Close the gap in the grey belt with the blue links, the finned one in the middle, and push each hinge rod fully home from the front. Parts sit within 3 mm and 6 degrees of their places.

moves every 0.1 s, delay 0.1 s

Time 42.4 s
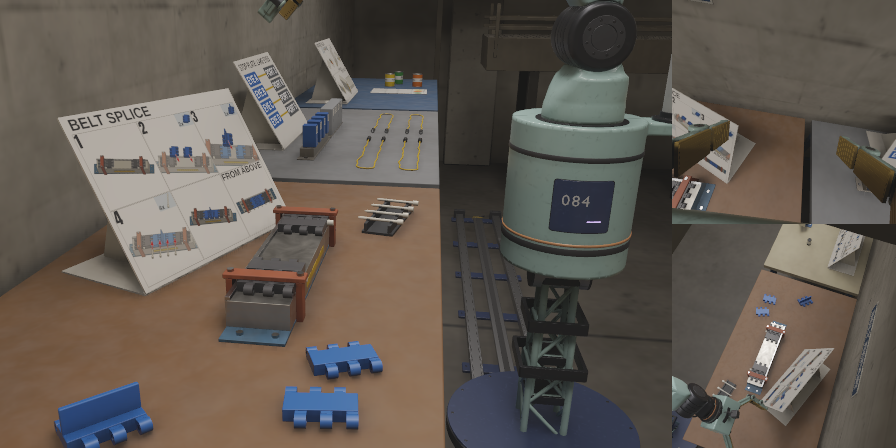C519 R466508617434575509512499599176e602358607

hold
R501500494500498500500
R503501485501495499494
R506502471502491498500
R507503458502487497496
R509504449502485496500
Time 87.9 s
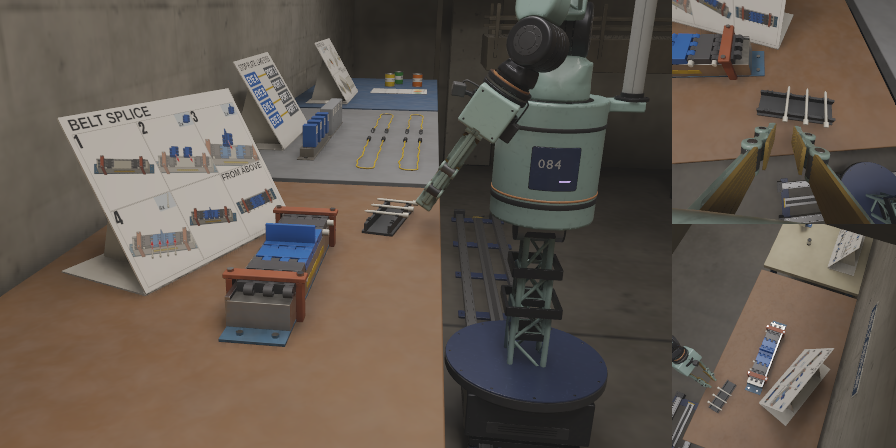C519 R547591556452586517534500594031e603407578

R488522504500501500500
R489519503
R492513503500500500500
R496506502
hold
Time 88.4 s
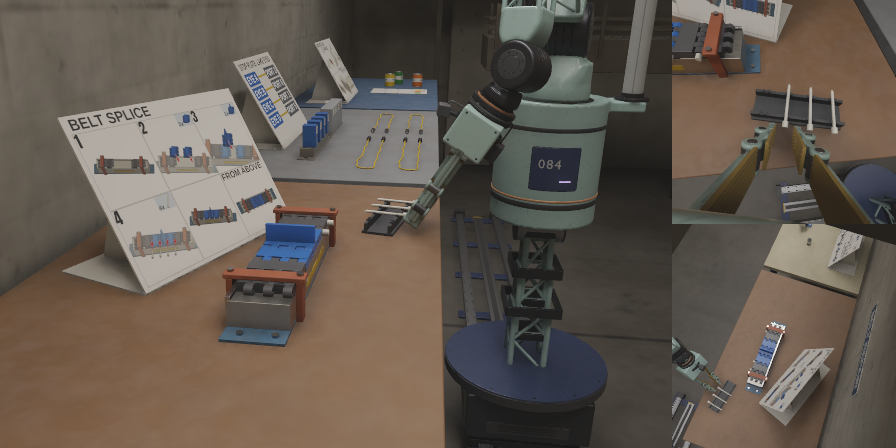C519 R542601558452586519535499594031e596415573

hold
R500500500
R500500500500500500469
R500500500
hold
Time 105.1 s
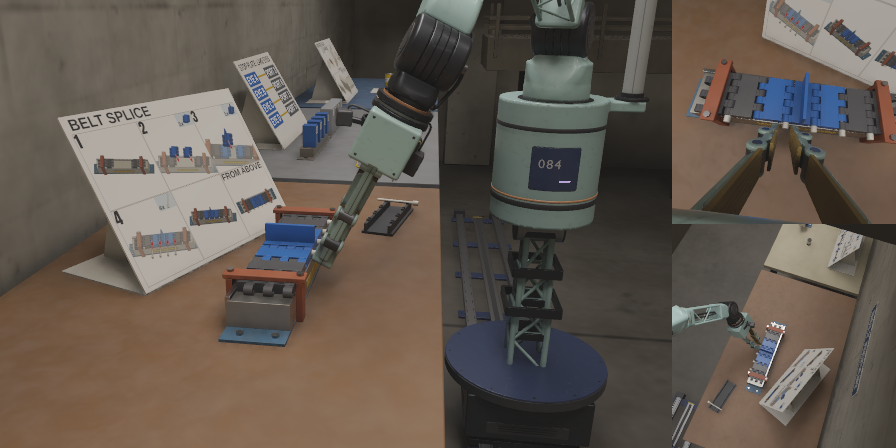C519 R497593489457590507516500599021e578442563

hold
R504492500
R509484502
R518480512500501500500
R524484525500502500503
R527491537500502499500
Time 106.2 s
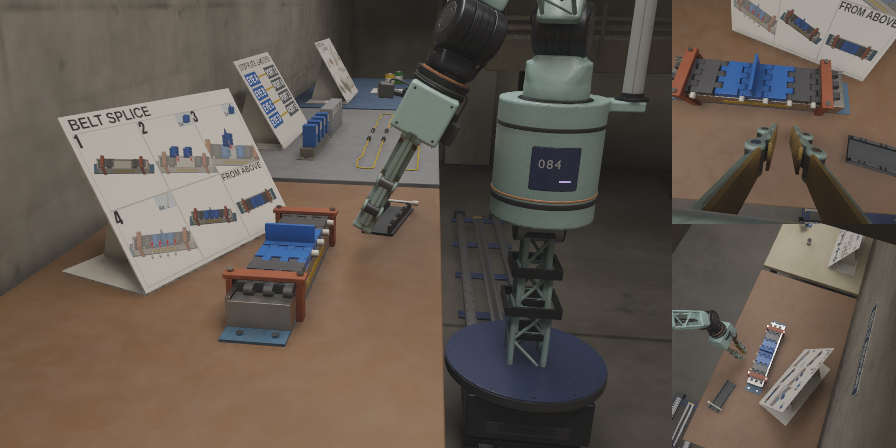C519 R516586513457590507520502598024e588419574

R527502548502504497500
R527502550502504497500
R527502549502504497500
R527502549502504498500
R527502549502504498500
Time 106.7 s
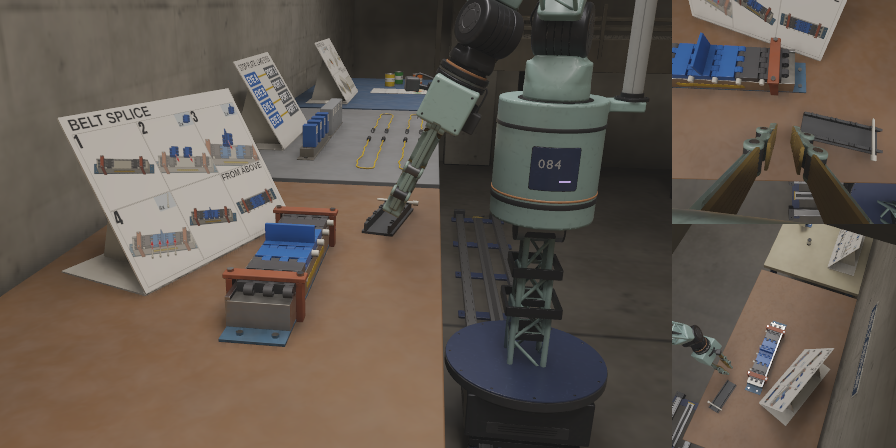C519 R530587538459591508525502597026e592408582

R527502548502504497504
R526503549502504497500
R526503548502504498504
R526503546502504498500
R524502542502503498500
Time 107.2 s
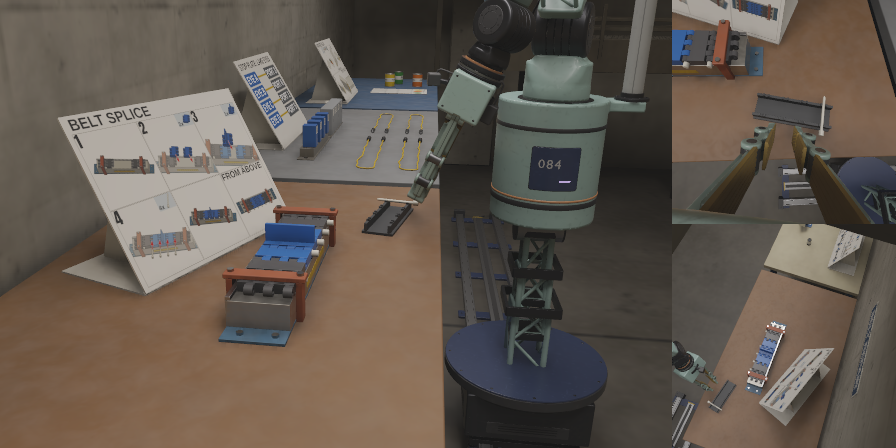C519 R545588563462592510530502595032e596399590

R518502534502503498500
R512502524
R505502512
hold
hold
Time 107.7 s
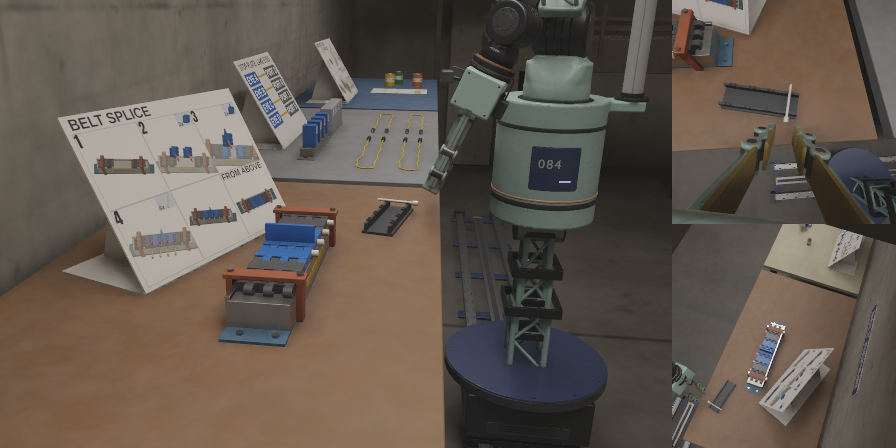C519 R553588578463592512533501594032e598396593

hold
hold
hold
R497506501
R494513502
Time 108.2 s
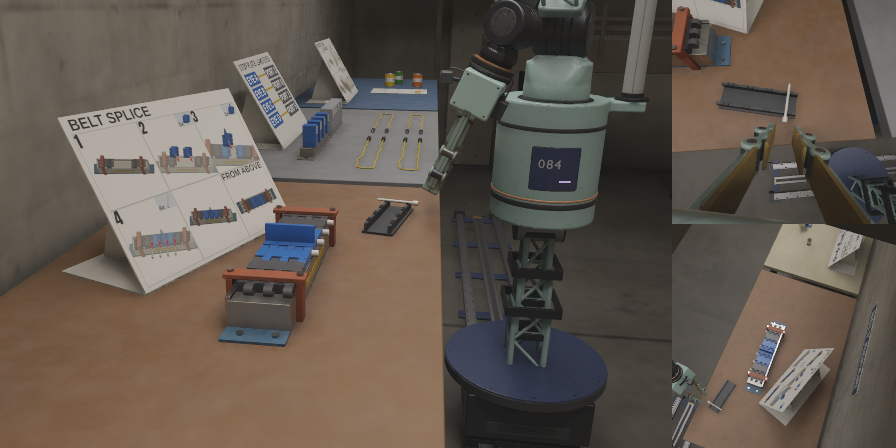C519 R553589578464592513534500594032e598396593

R491521503
R491524504
R492520503
R494514502499501500500
R497507501
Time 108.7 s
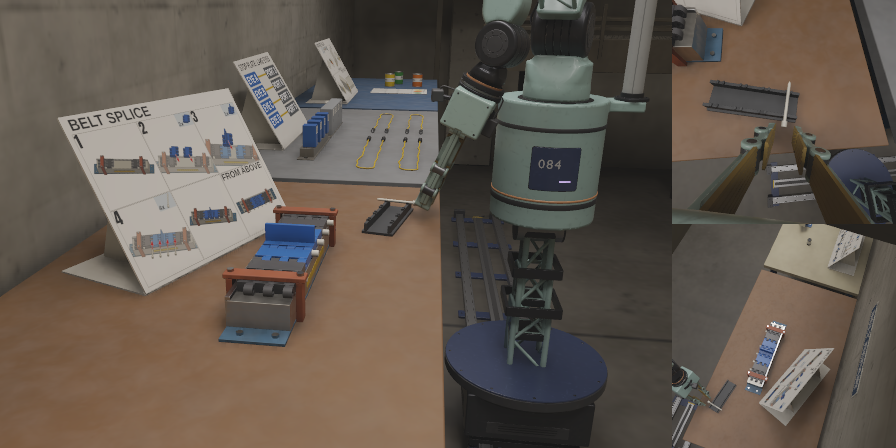C519 R549599580464592514534499594032e591404587

hold
hold
hold
R500500499500499500468
hold
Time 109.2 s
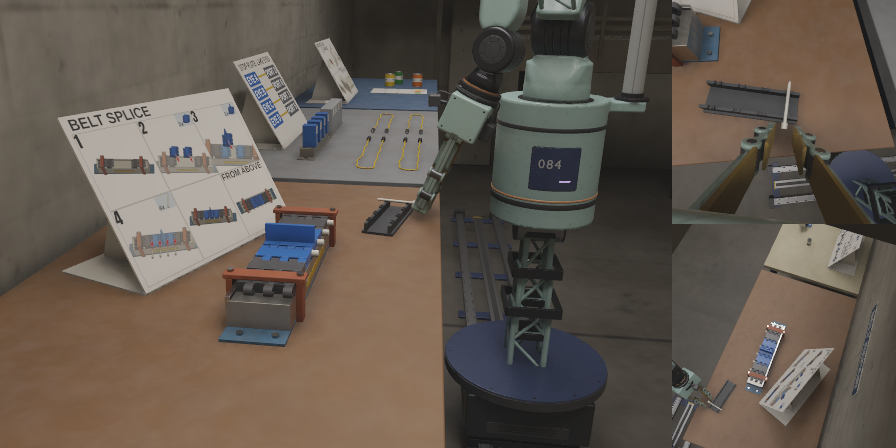C519 R548600580464593513535500594032e589406586

R500500500500500500500
hold
hold
hold
R500498500
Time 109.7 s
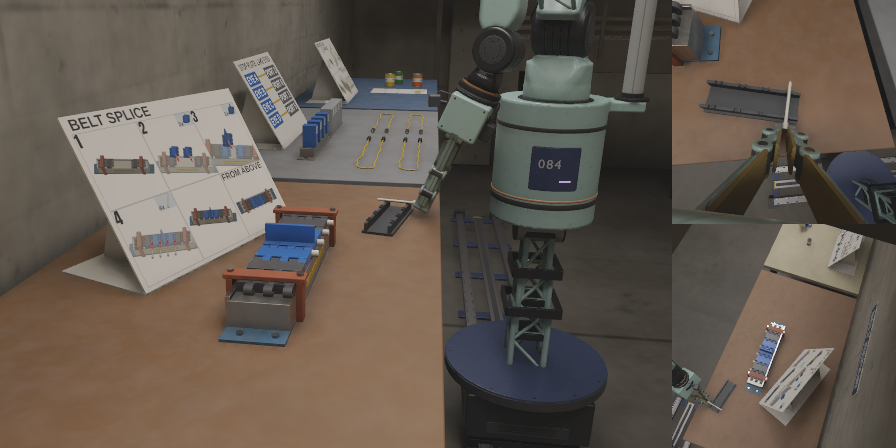C519 R548600580464593513534500594008e589406586

R500490500
R500481498
R498473490
R494471478501499500500
R490480464501498500500
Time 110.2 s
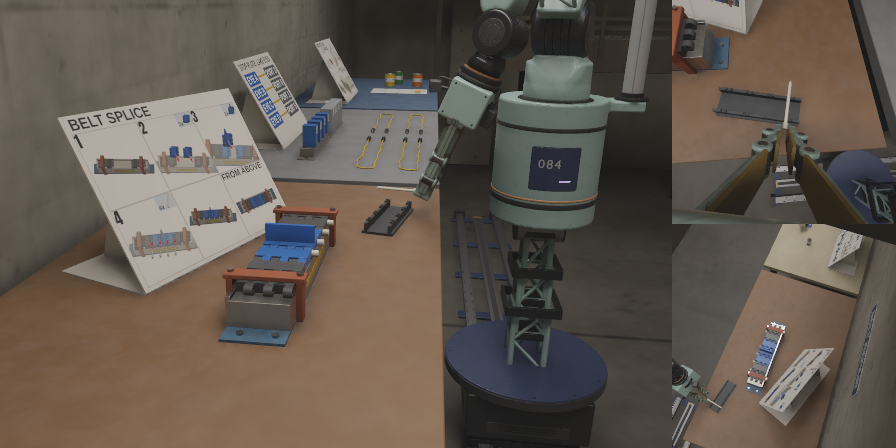C519 R548591577464593512534501594008e592400591

R487492452500498500500
R485499446500497501500
R485499444500497501500
R485499444498496501500
R484500445498496501500
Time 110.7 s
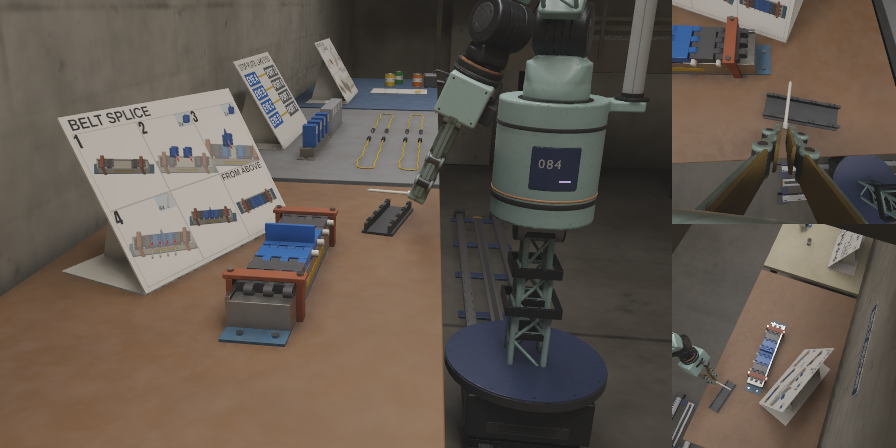C519 R541588551465593513530498595008e595402587

R485499446498496501500
R485499445498496502500
R485500445498496502500
R484500445498496501500
R484500446498496501500
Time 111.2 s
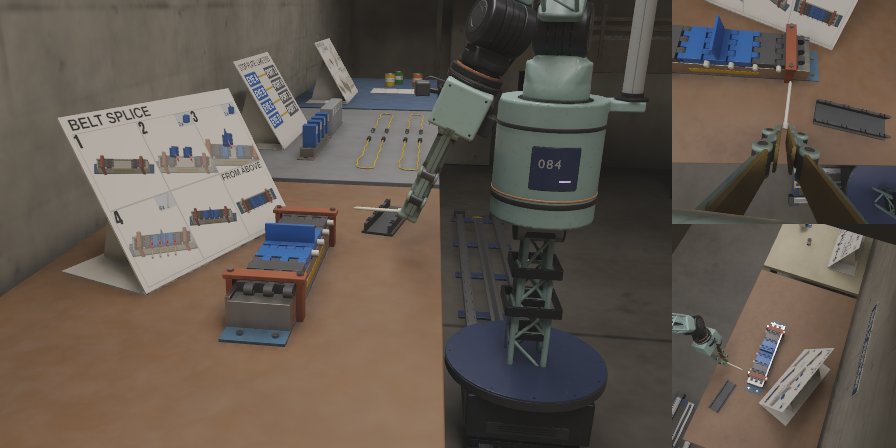C519 R534587523464593512525497597008e595412576

R484500446497496501500
R485500446497497502500
R485500446498496502500
R485500445498496502500
R484502447498496502500
